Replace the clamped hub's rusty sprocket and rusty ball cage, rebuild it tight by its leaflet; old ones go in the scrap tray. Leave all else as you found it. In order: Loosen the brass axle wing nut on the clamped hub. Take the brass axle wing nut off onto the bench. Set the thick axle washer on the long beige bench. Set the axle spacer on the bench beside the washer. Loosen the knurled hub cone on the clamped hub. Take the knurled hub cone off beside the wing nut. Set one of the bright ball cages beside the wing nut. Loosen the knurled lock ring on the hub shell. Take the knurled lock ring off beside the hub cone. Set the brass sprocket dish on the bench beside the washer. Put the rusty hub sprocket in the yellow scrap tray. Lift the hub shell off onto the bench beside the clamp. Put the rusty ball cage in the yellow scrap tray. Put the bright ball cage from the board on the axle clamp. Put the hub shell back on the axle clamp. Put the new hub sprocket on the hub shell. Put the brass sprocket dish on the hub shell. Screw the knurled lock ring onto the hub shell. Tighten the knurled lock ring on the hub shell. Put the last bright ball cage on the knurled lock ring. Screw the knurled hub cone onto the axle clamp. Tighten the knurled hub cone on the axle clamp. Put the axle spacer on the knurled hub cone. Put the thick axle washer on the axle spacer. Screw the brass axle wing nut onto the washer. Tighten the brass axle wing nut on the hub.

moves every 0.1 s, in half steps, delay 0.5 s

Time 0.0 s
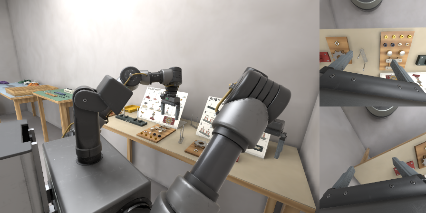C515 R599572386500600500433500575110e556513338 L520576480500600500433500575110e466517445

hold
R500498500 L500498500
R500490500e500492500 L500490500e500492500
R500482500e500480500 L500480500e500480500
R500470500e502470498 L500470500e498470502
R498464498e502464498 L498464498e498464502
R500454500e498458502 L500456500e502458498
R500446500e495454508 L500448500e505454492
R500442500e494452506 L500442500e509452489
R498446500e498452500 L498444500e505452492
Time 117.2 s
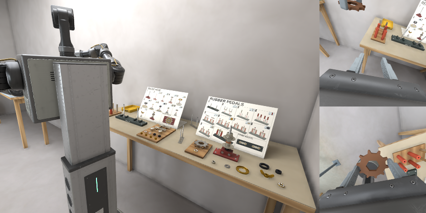C515 R329565577500600500565500576081e389479573 L334579530541550577589499454050e256515447

hold
hold
hold
hold
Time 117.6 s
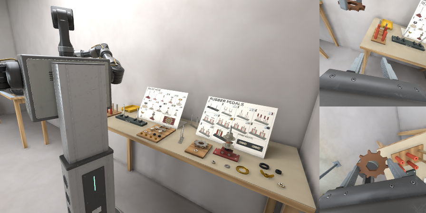C515 R330564577500600500566500575081e389479574 L334579530541550577588500453050e256515447

hold
hold
R521506514500504500500
R544512530500508500500
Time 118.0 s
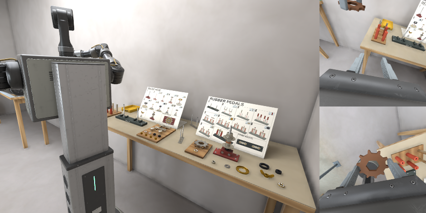C515 R329564578500600500566500575081e389479574 L333579531541550577588500453050e255515447

R574522548500512500500
R593528562500516500500
R607532571500518500500
R607532573500518500500
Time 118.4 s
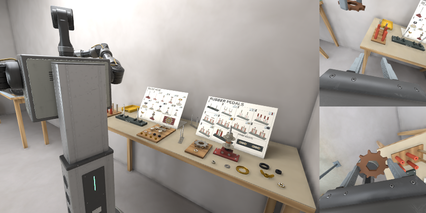C515 R329564577500600500566500575081e389479574 L334579530541550577588500453050e256515447

R607532571500518500500e594522530
R607532571500518500500e590522523
R605532569500518500500e587522517
R607532571500518500500e583524513
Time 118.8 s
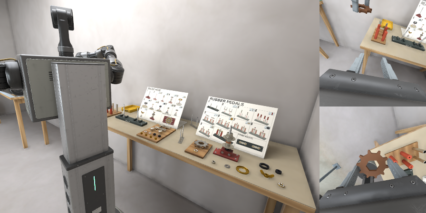C515 R342568586500600500571500570081e401482580 L333579530541550577588500453050e255515447

R607534573500518500500e580524508
R607532573500518500500
R607532571500518498500
R607532571502518498500
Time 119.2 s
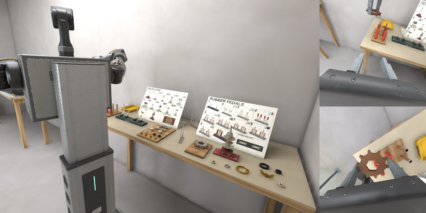C515 R363575601500600500580500560081e420487587 L334579530541550577588500453050e255515447

R607532571502518500500
R605532571502518500500
R605534571500520500500
R599536568500518498500e524544502
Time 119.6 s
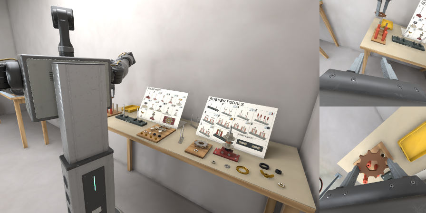C515 R385582616500600499587501550081e436492589 L334579530541550577588500453050e255515447

R582548555500518498500e512552505
R561562541502516498500
R534564525502514500500
R513552509500510500500e492542505
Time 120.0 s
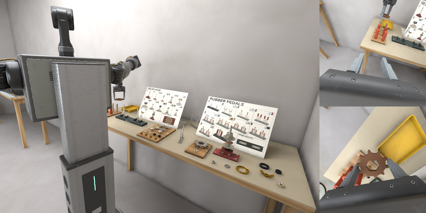C515 R406589630500600499592501539081e447498590 L334579530541550577588500453050e255515447

R502530500
hold
hold
hold
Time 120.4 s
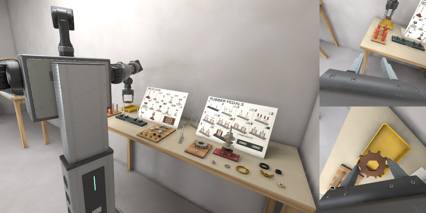C515 R425601643500600500597500525081e449510591 L334579530541550577588500453050e256515447

hold
hold
hold
R516498505502502500500
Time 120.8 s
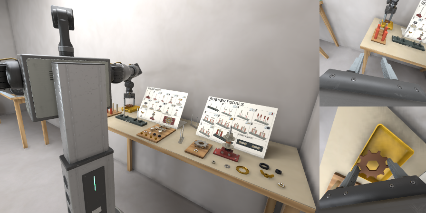C515 R425607643500600499597500522081e448514591 L334579530541550577588500453050e256515447

R531498513502504500500
R539498517
R533498515500504500500
R519498510
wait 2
R500496498
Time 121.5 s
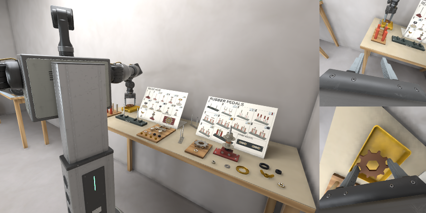C515 R429606645500600500598500520081e449514591 L334579530541550577588500453050e256515447

hold
hold
hold
R502520498
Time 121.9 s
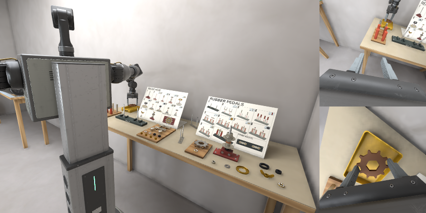C515 R433607647500600500598500519081e449515591 L334579530541550577588500453050e256515447

R504540498
R504552498
R500546500
R500528500
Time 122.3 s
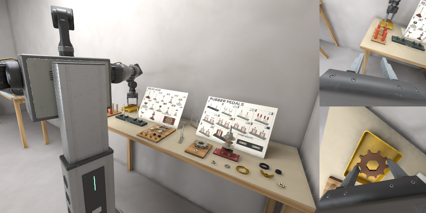C515 R433606646500600500598500519081e449515591 L334579530541550577588500453050e256515447

R500508498
hold
hold
R500500500
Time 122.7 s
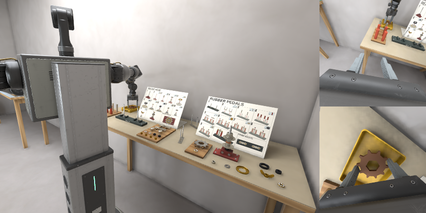C515 R433613646500600500598500519081e448519591 L334579530541550577588500453050e256515447

R500500500500500500510
R500500500500500500508
hold
hold
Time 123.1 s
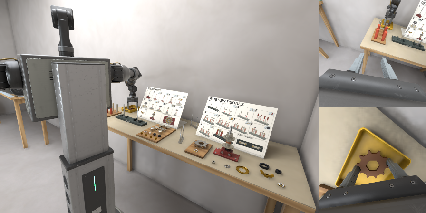C515 R433617646500600500598500519081e447521591 L334579530541550577588500453050e256515447

hold
hold
R500486500
R500462500
R496432498500498500500
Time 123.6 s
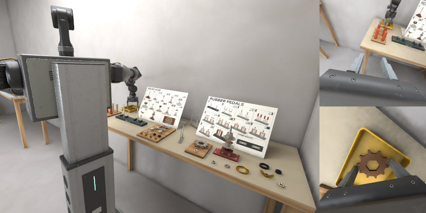C515 R433617646500600500598500519089e447521591 L334579530541550577588500453050e256515447

R493410493
R472406480500492500500
R445414463500486500500
R418432447500480500500
R399450436498476500500
R391462429498472500500
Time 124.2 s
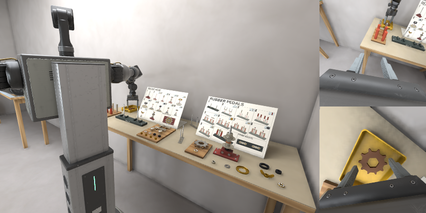C515 R433610646500600500598500520089e449517591 L334579530541550577588500453050e256515447

R385466429498472500500e464470503
R385464429500472500500e452456502
R386464425500472500500e442454501
R386464425498472500500e436462501
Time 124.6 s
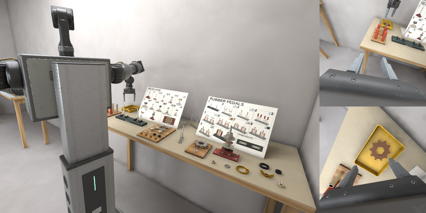C515 R423593640500600501596500528089e454507589 L334579530541550577588500453050e256515447

R385466427498472500500e424458498
R387466429498472500500e416456493
R387464427500470500500e415460489
R387464427500472502500e413470487
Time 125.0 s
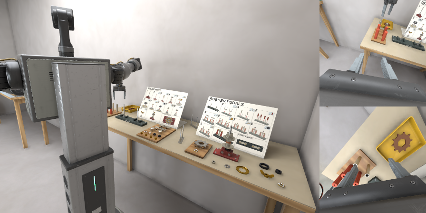C515 R401586626500600501589500546089e448500590 L334579530541550577588500453050e256515447

R387464427498472502500e407472483
R387464427498472500500e402468474
R387464427500472500500e397458462
R387464429500472500500e397458454
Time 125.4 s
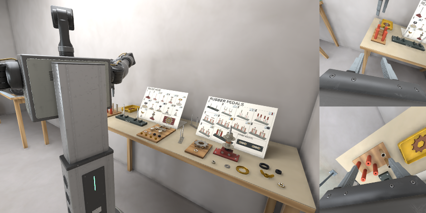C515 R376578609501600500577499564089e428490589 L334579530541550577588500453050e256515447

R389464429500472500500e402470452
R405470438500476502500e413480455
R429478454500482502500
R458486473500490500500
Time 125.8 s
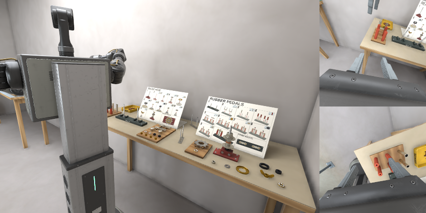C515 R356571596500600500564500577089e414485585 L334579530541550577588500453050e256515447

hold
hold
hold
hold
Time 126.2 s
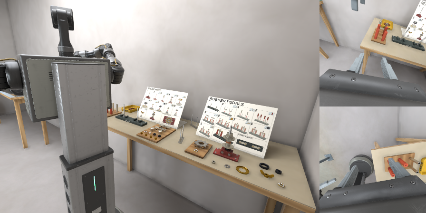C515 R333564581500600500547500588089e391478574 L333579530541550577588500453050e256515447

R500500500
B494500504
B482500511
B469499520
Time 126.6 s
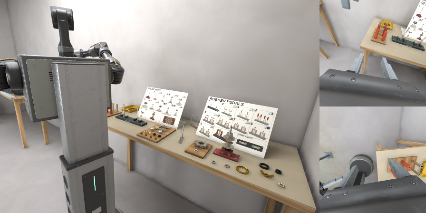C515 R329563578500600500545499589089e389477572 L334579530541550577588500453050e256515447

B457499528
R505492488502498502500 L505494488 B448498533
B440498536
R500498498 B435498540
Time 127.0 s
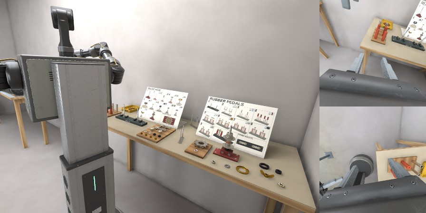C515 R329563578500600500545500589089e389477572 L334579530541550577588500453050e256515447

B433498540
R502500500 B434497541
B438498538
B444498533
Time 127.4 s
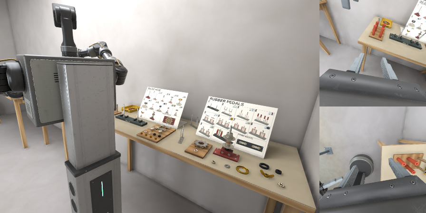C515 R332563558500600500536500593089e393477555 L340579510534550580592500461050e273515417

B451498528
B462499524
R498502504 B475499513
R498502506 L498502506 B488500506
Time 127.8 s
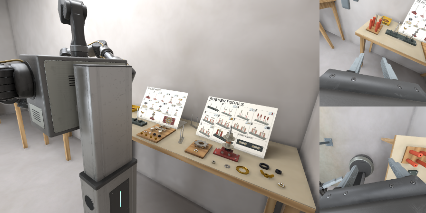C515 R338563534500600500526500596089e398477540 L351579488526550583596500471050e290515392

B497500499
B501500493
B501500487
B500500481
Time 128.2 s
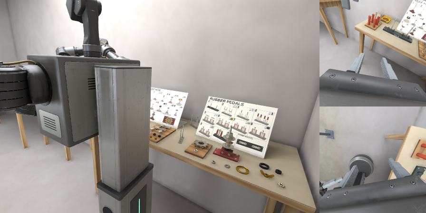C515 R345562514499600501518500598089e404477526 L363579469518550585598500479050e310515368

B500500474
R504498500 B500500469
B500500463
R500502504 B500500458
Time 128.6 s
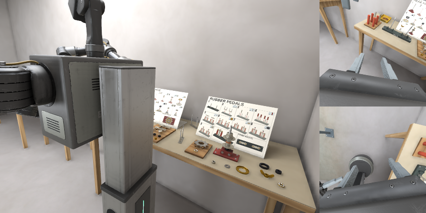C515 R347563514500600500518500598089e408477525 L365579469518550585598500479050e313515368

B500500452
R504500500500502500500 B500500447
L504498500 B500500443
B500500438
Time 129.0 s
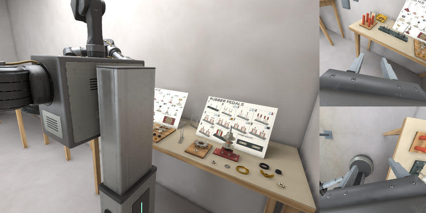C515 R357562521500600501526500597089e419477528 L371579475525550583596500471050e311515381

B500500433
B500500430
L502500500 B500500425
B500500422
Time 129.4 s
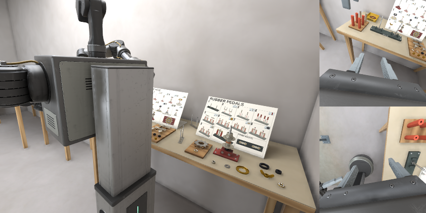C515 R375563534500600500540500592089e438477532 L383579486536550579591500458050e310515402

B500500420
R502498500 B500500417
B500500415
B500500412
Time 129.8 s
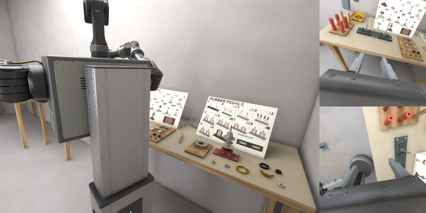C515 R399563545500600500555500584089e458477533 L398579497549550572583500444050e312515423

R502500498 B500500411
B500500410
B500500410
B500500410
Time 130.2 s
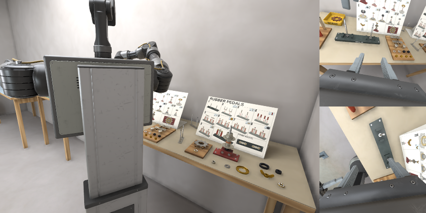C515 R434563553500600500572500569089e489477528 L422579507564550558567500426050e321515455

B500500409
B500500411
B500500411
B500500413
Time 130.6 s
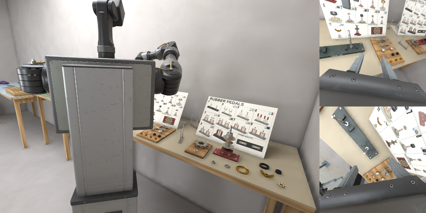C515 R479563552500600500589500546089e528477510 L455579511578550538544500410050e346515493

B500500416
B500500416
B500500419
B500500422
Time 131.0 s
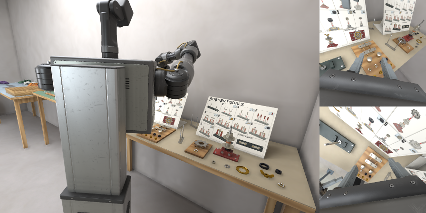C515 R518563540500600500598500521089e554477487 L483579507585550516519500402050e374515518

B500500427
B500500431
B500500434
R498498502 B500500438
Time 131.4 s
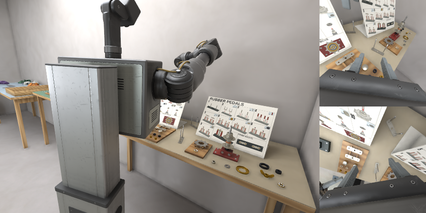C515 R550563521500600500600500497089e572477460 L509579496587550495495500400050e404515533

B500500443
B500500448
R498500500 B500500453
B500500459
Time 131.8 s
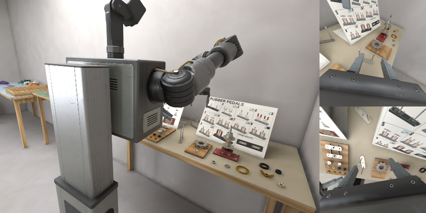C515 R571563500500600500598500479089e581477441 L526579484584550479476500403050e426515539

L498500502 B500500465
R498500502 B500500470
L498500502 B500500476
B500500482
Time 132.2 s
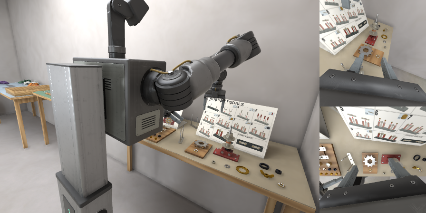C515 R587563479500600500593500463089e586477419 L539579471580550466460500408050e450515542

R498498502 L498500502 B500500488
B500500494
hold
R500500502
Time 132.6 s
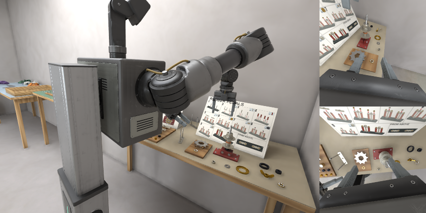C515 R595563464500600500588500452089e587478403 L547579461575550457450500413050e468515541

hold
hold
hold
R503504488500524500460
